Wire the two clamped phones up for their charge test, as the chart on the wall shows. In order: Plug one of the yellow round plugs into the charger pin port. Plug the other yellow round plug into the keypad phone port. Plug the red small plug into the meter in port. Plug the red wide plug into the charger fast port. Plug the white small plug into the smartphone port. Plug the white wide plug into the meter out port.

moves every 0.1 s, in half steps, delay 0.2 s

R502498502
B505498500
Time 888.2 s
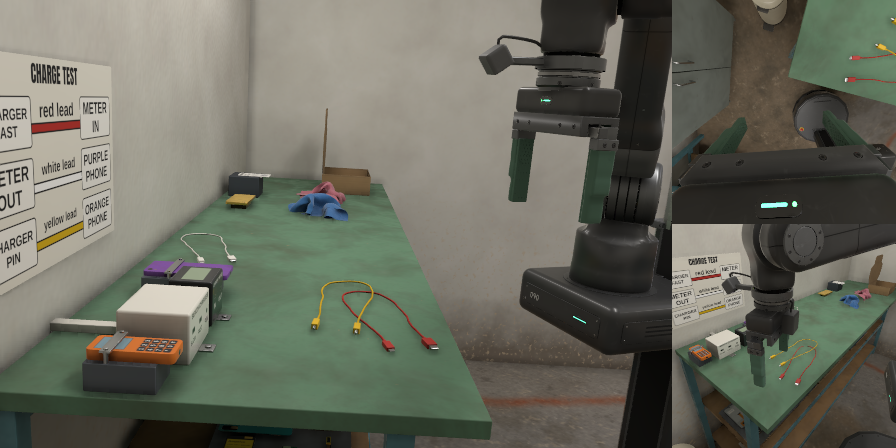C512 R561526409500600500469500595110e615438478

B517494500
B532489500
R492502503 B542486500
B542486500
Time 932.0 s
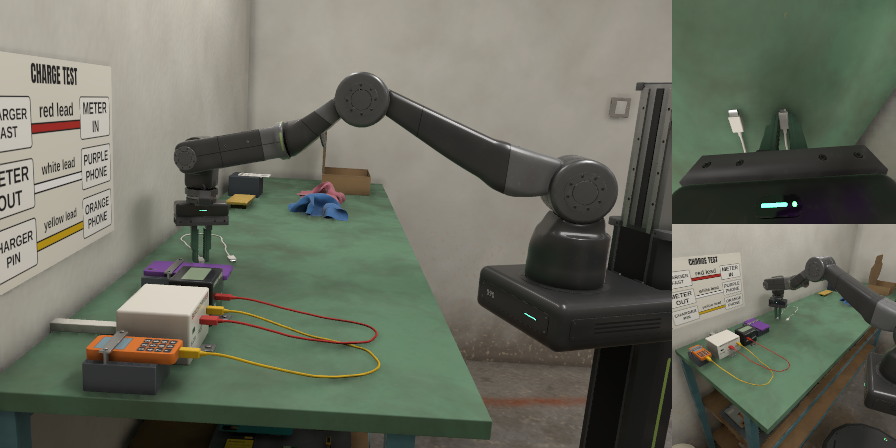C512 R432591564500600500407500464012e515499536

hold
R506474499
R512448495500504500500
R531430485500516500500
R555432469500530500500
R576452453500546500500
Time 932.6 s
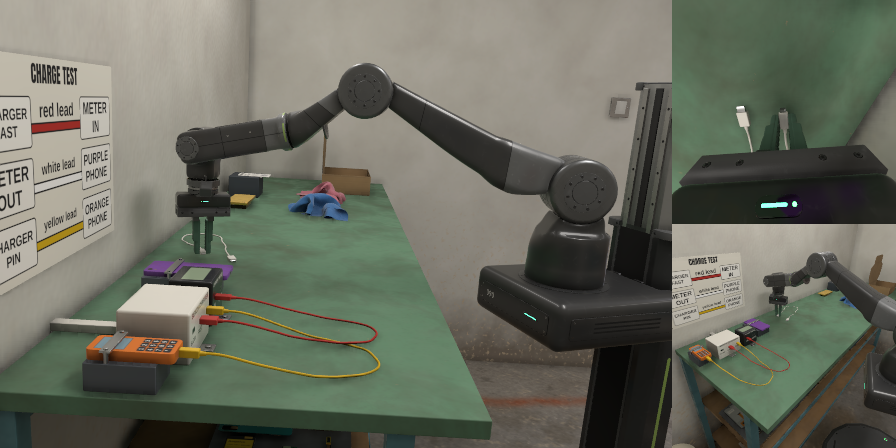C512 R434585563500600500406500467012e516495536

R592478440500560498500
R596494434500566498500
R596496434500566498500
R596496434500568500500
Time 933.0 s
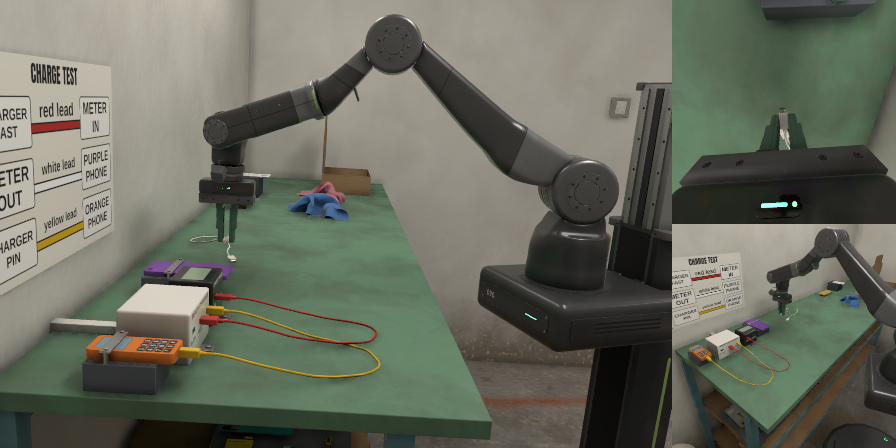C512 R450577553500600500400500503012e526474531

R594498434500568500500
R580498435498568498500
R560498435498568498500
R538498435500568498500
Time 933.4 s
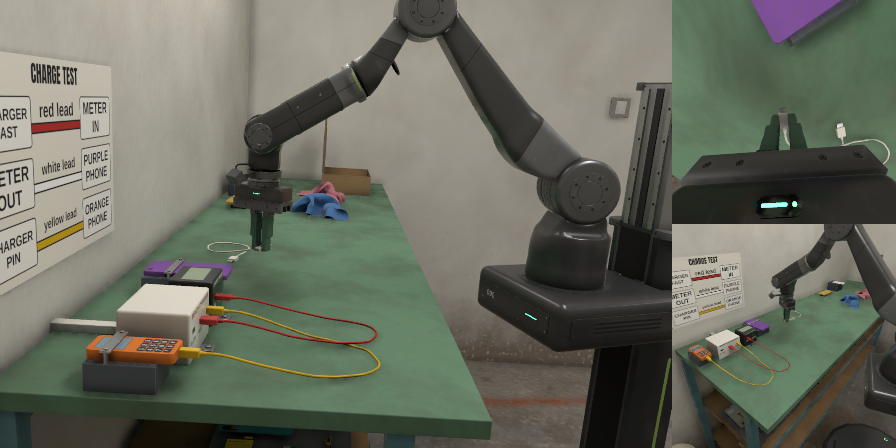C512 R470577539500600500413500550012e538459523

R522498436500566500500
R510498437500566500500
R502498436500568500500
R498500438498568500500
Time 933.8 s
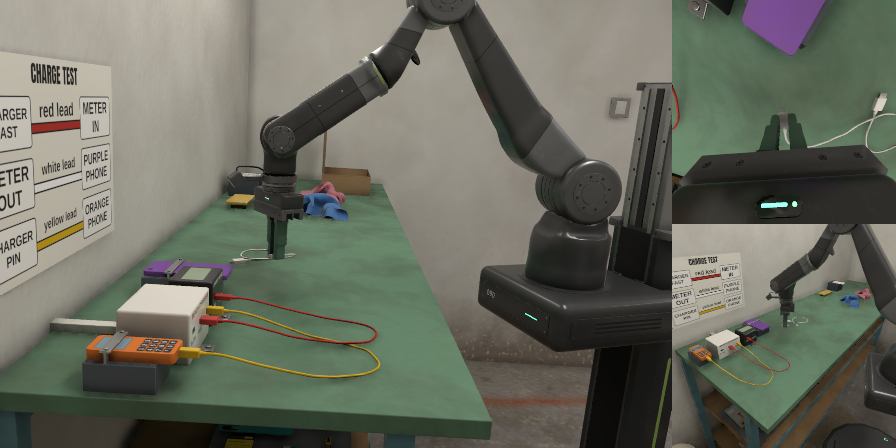C512 R477577525500600500448500585012e543454516

R491502441498564500500
R474512456500548500500
R456522472500530500500
R451520488500514500500
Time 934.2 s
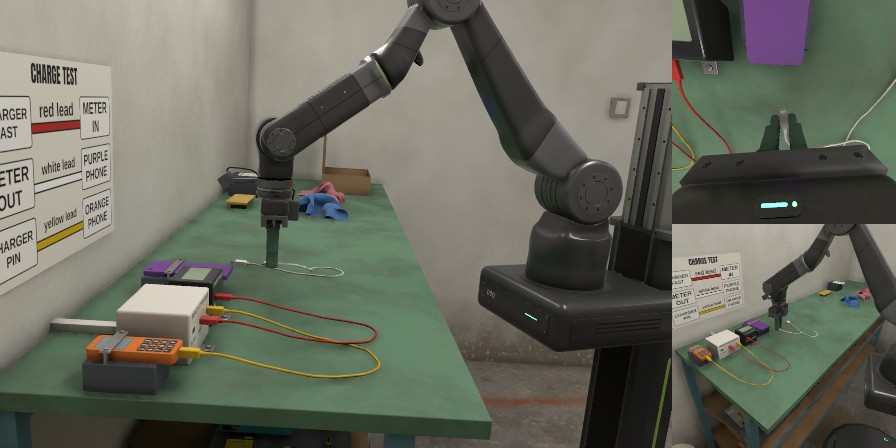C512 R475577512500600500492500600012e544455510

R460510496
R478502500500502502500
hold
hold
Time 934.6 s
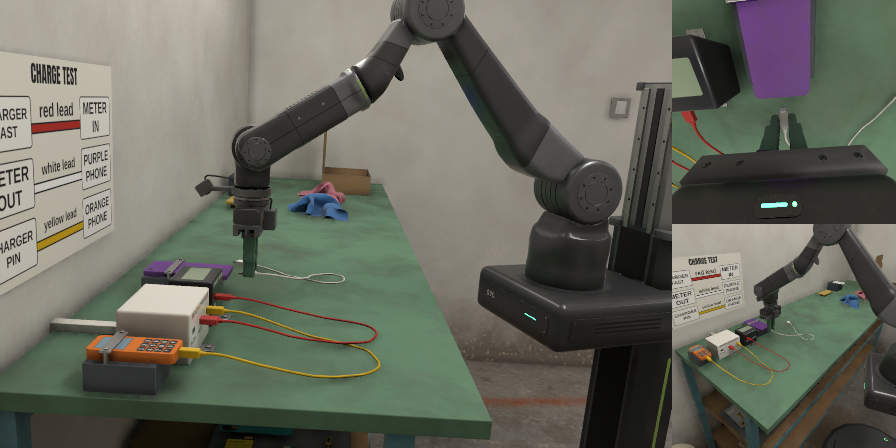C512 R466581510501600500502500600012e537462507

hold
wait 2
R502498502
hold
hold
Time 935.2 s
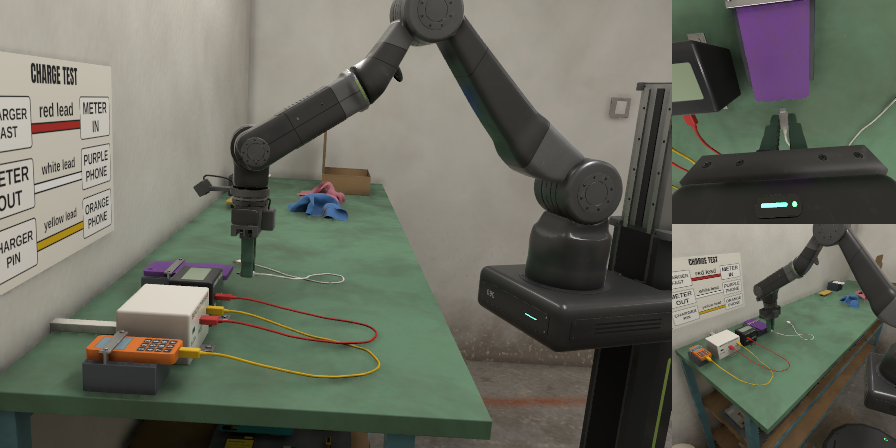C512 R465581510500600500502500600012e537463507

hold
R492500499
R482500498
R480500500
R482498500
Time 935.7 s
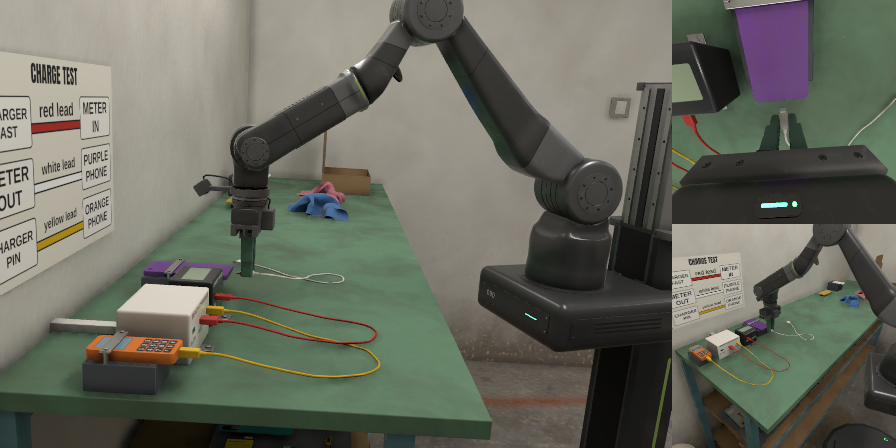C512 R465581510500600500502500600012e536463507

R482500500
R478500500
hold
R488500501
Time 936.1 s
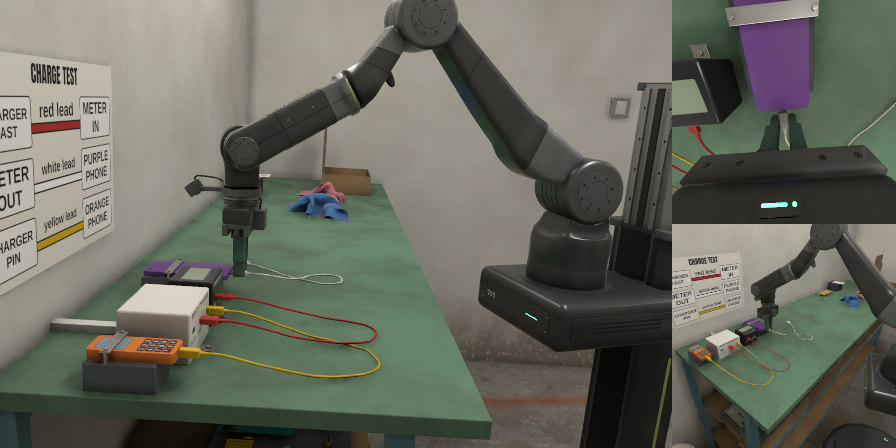C512 R462581510502600500502500600012e534466507

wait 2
R492500501
R496500500
R500500500
R504500500
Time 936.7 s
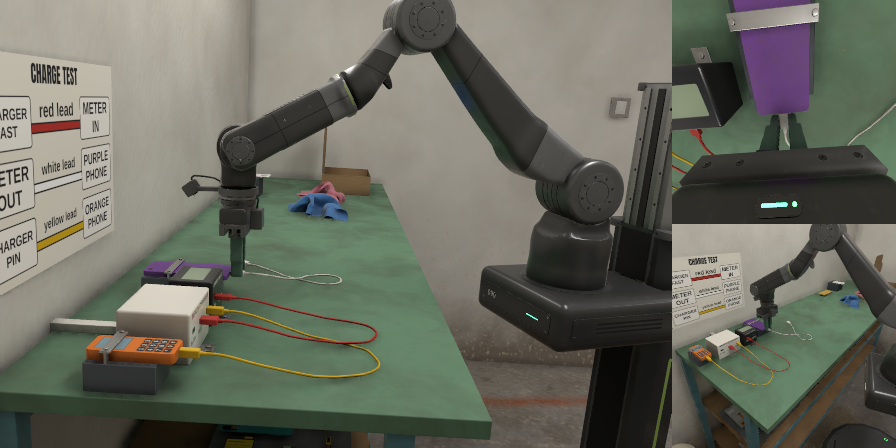C512 R461581510502600500502500600012e533466507

hold
hold
R504500500500500500517
hold
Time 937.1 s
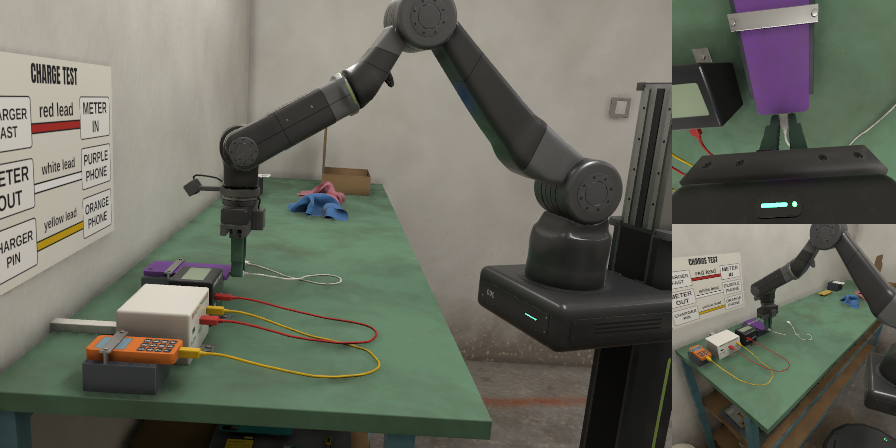C512 R461581510500600500502500600012e534465507

hold
hold
hold
hold
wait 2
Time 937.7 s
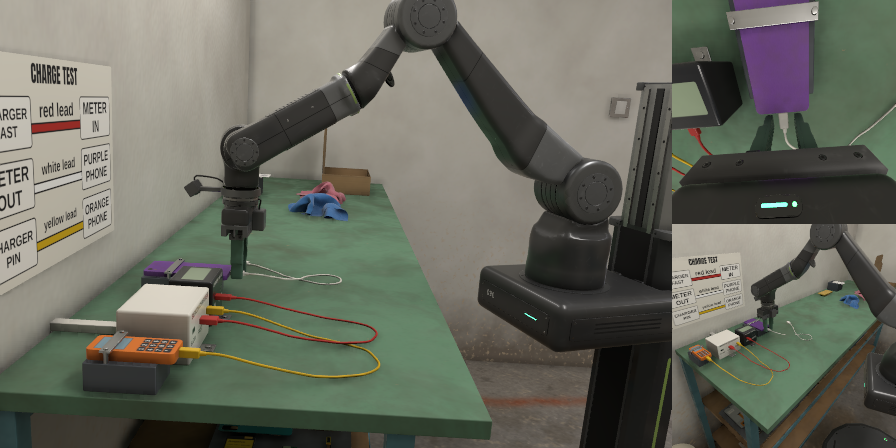C512 R461581510500600500502500600029e534465507

R502474500
R501452508500502500500
R496450544500510500500
R493468582500520500500
R488490609500526500500
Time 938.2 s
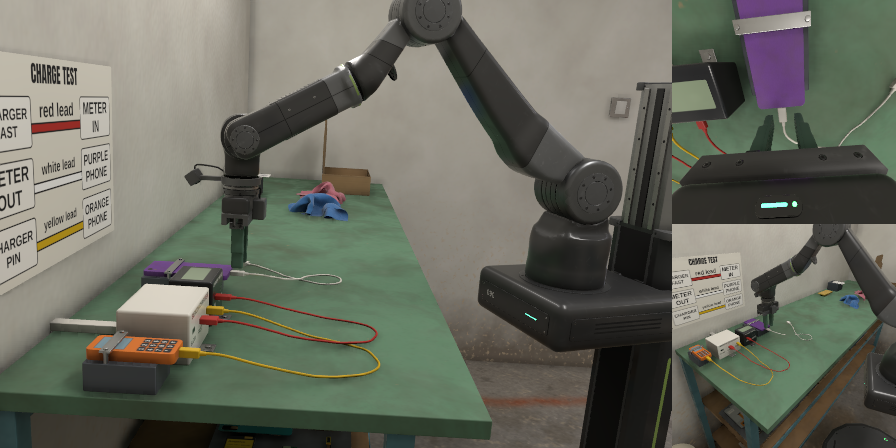C512 R461575512500600500503500600029e536463508

R487508621500528500500
R487518625500530500500
R487516623500530500500
R490514614500528500500
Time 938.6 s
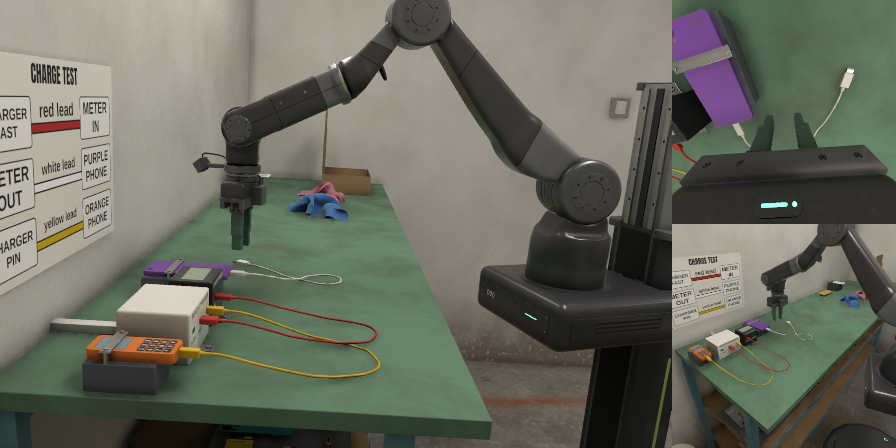C512 R458574535500600500523500597029e535463519

R491512598500524500500
R494508572502518502500
R496504548502512502500
R500502524
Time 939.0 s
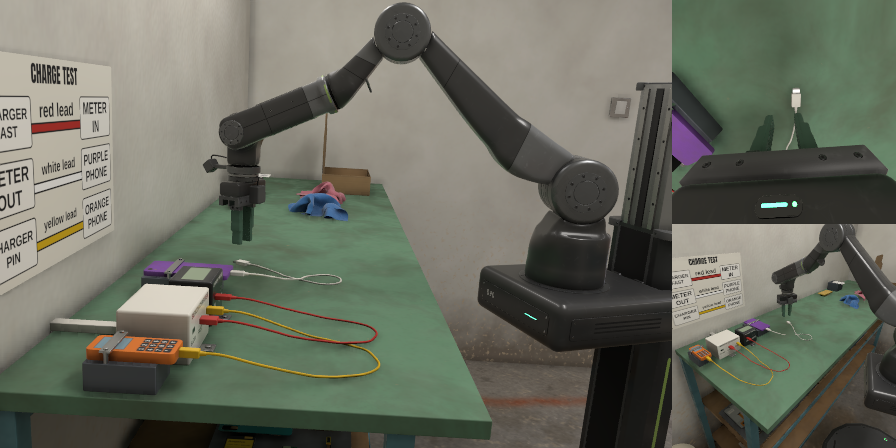C512 R456578558501600499541501591029e530469532

hold
hold
hold
hold
hold
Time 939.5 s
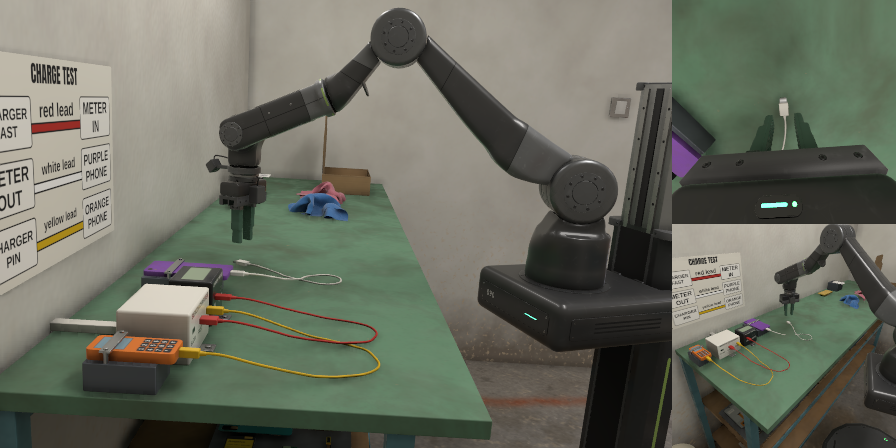C512 R455578563500600500544500590029e529471536

R502496496
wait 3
R504518498
R506540499
R506552499
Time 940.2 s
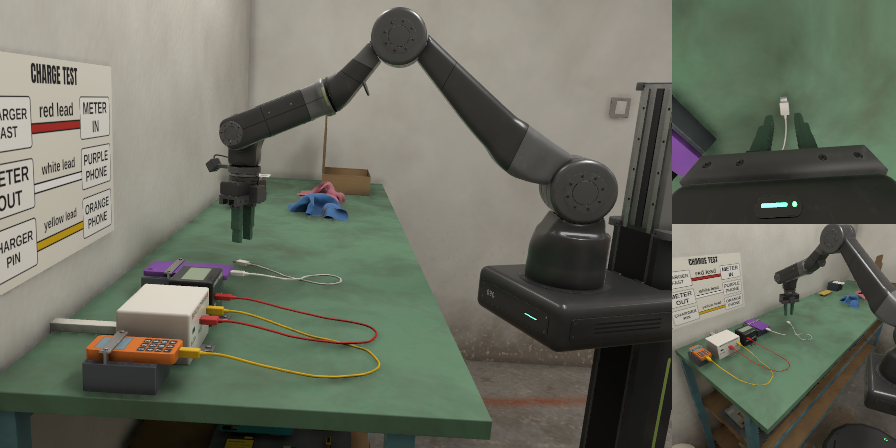C512 R455578562500600500544500590029e530470535

R506550499
R506538499
R504524498
R502510498
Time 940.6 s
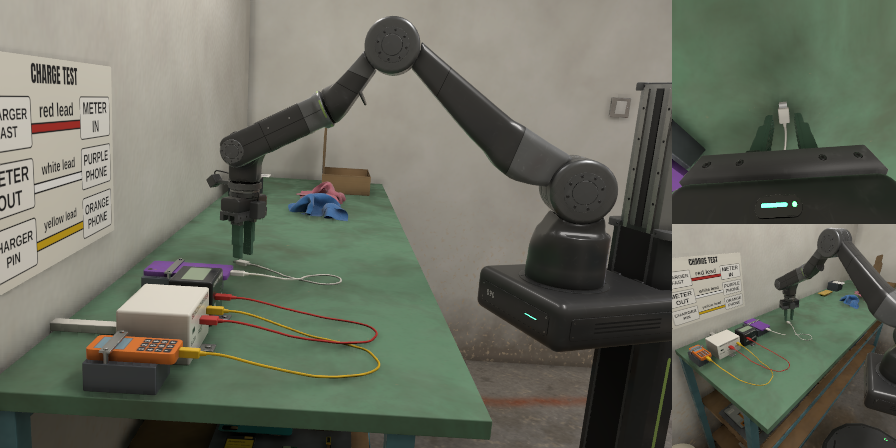C512 R456588562500600499544500590029e527475536

hold
hold
R502498498500500500471
hold
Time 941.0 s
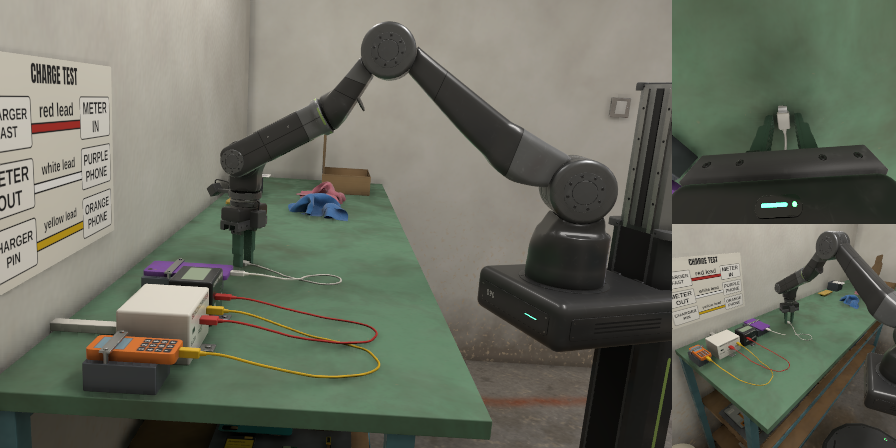C512 R456591562500600500544500590029e525477536

hold
hold
hold
hold
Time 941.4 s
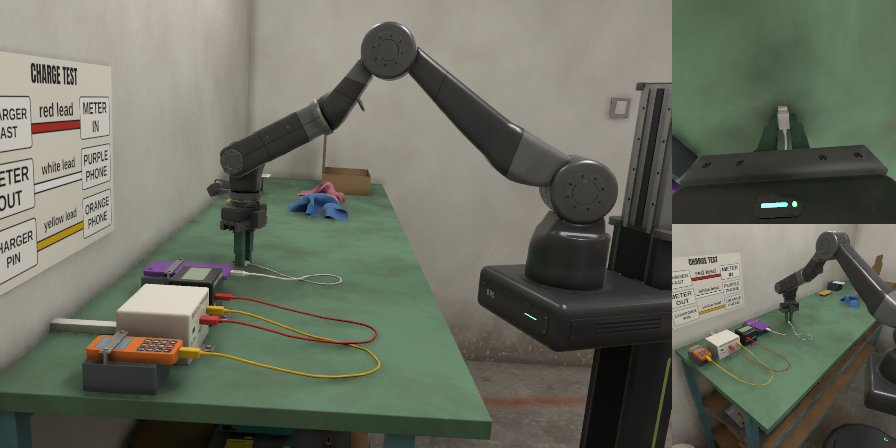C512 R456591562500600499544500590016e525477536

R506472499
R512448495
R530432475500494500500
R547434450500488500500
R561454421502482500500
R571482402500476498500
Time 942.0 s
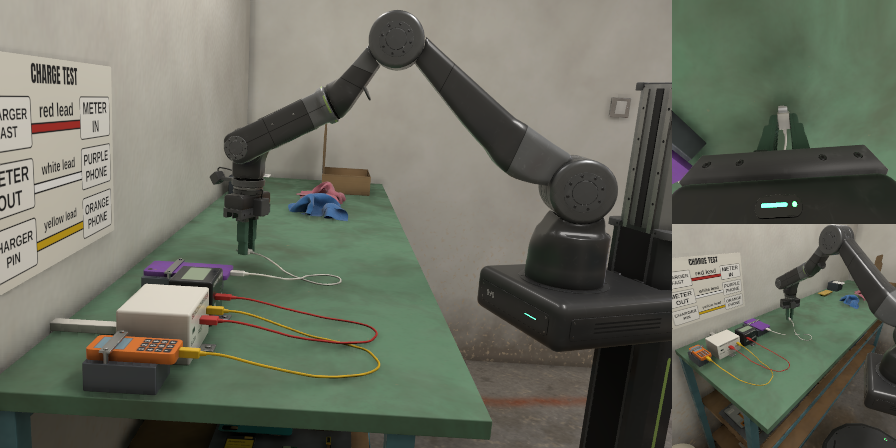C512 R459583560500600499543501590016e530470534

R568498390500474498500
R556498385500476500500
R539498377500478500500
R521498373498480500500
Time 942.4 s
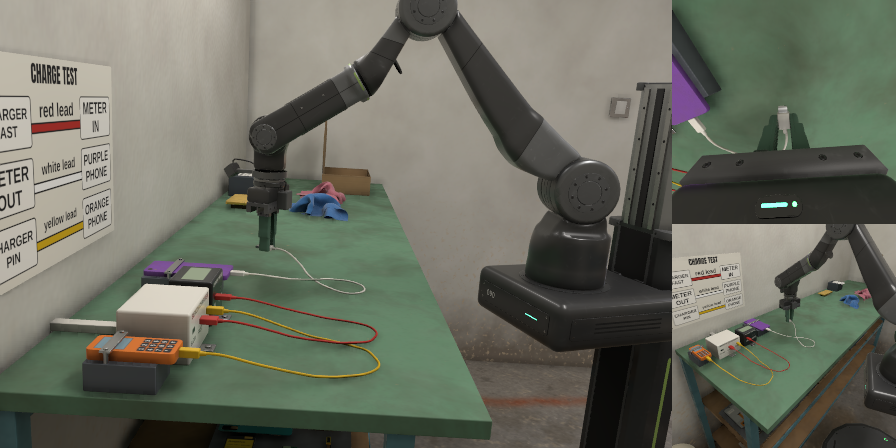C512 R472577541500600500528500596016e540457524

R507498372498482500500
R499498371498484500500
R497498371500484500500
R493500379500484500500
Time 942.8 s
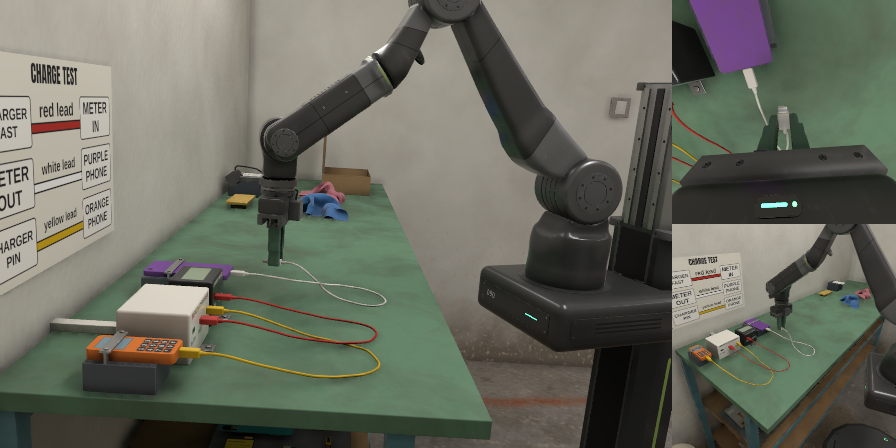C512 R477577511500600500512500599016e544455506

R476512412498488500500
R454522448498494500500
R450522479
R458512494
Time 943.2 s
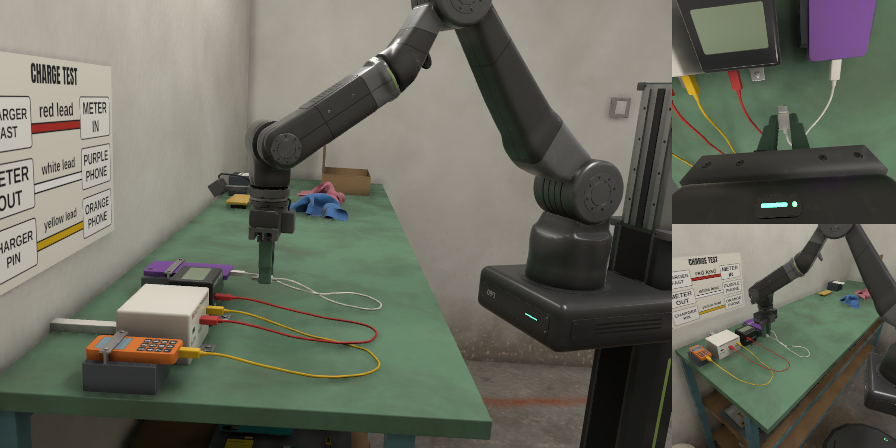C512 R474578490500600501502499600016e544458497

R478502502
hold
hold
hold
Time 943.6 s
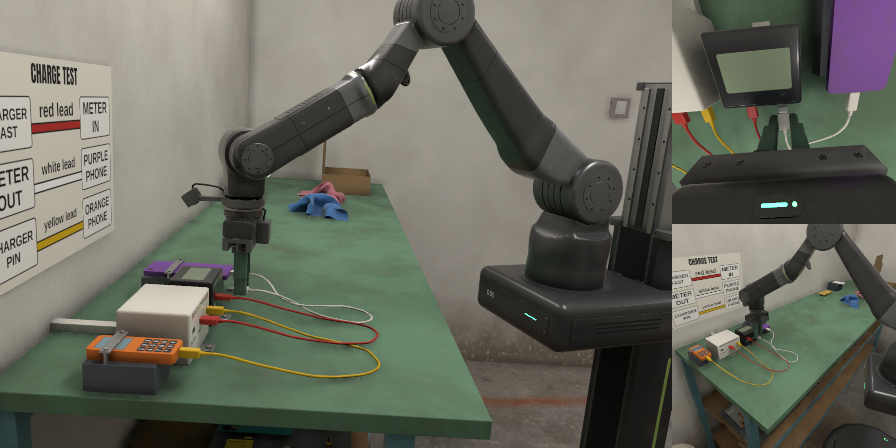C512 R466581487501600500502500600016e538465495

hold
hold
hold
R502500502
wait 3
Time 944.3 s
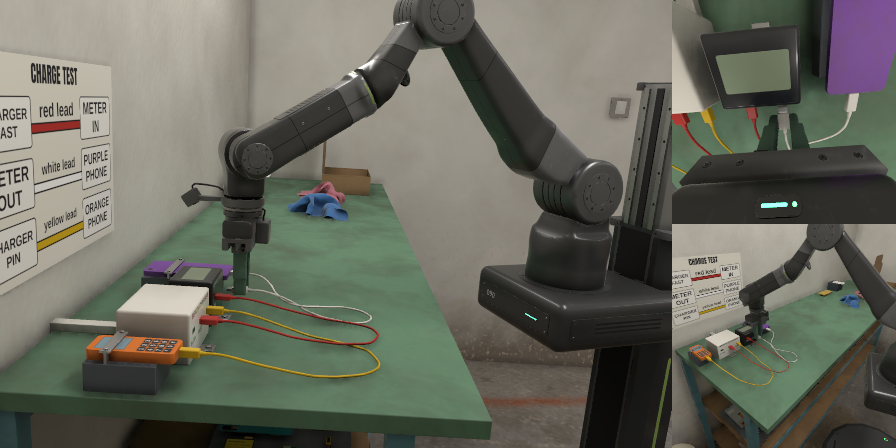C512 R466582487500600500502500600016e538465495

R492498501
R484498501
R482498500
R486498501
R486500501
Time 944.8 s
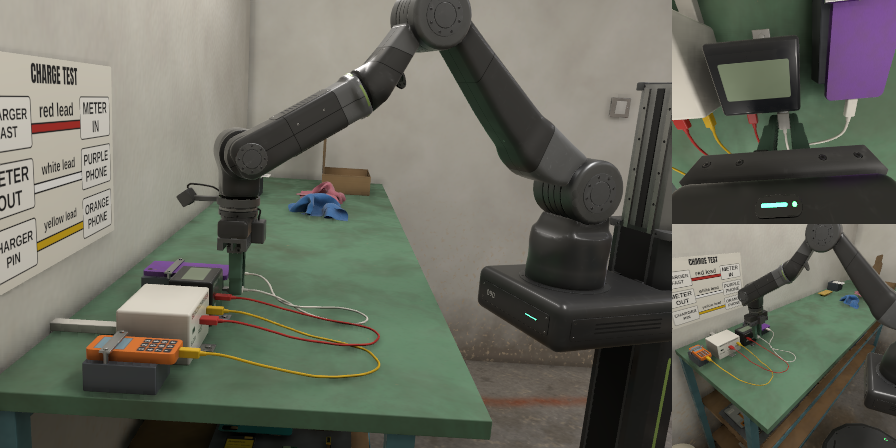C512 R463582487501600500501500600016e537466495

R484500501
R480500500
R478500500
hold
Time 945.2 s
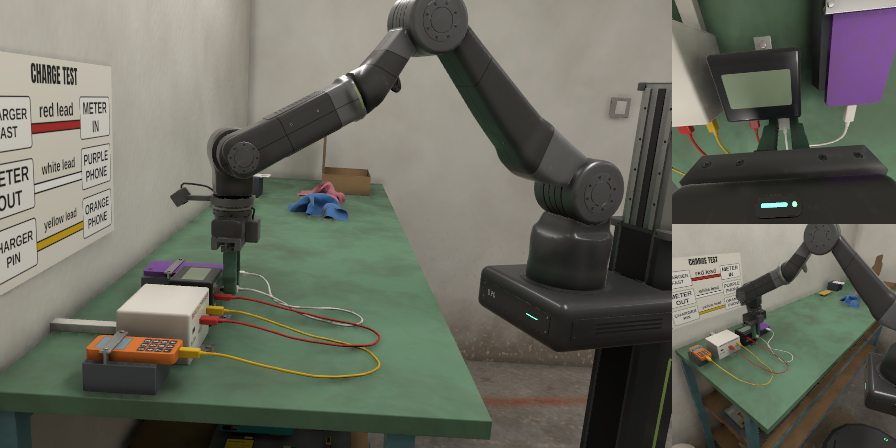C512 R461581487502600500501500600016e535468495

R486500501
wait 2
R490500501
R496500502
R500500502
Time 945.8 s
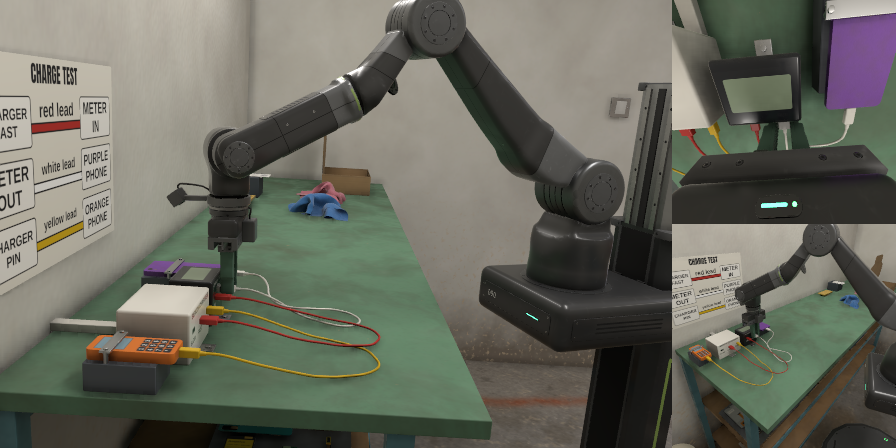C512 R461581487502600500501500600016e534469495

R504500502
R504500502
hold
hold
